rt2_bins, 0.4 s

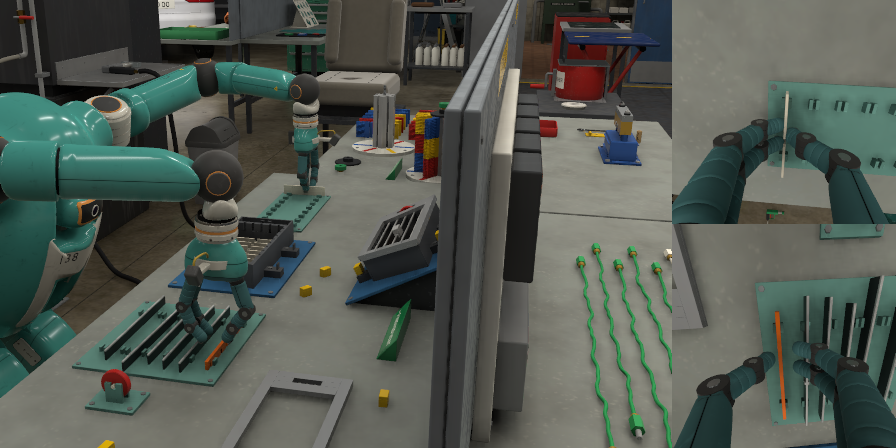R 575 -360 42, -5 0 -100, -100 1 5, 18, tips 0 -18 145, 12 17 146, -12 17 146. L 496 446 36, 0 5 -100, -1 -100 -5, 0, tips 0 9 145, 12 -7 146, -12 -7 147. Base. Camera 972 -1312 554, -21 92 -32, 97 22 0

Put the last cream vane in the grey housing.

0 128 128 128 128 128 128 218 128 128 128 128 128 128 128 128 128 129 84 165 129 128 128 255 128 119 122 128 136 124 128 136 124 128 128 128
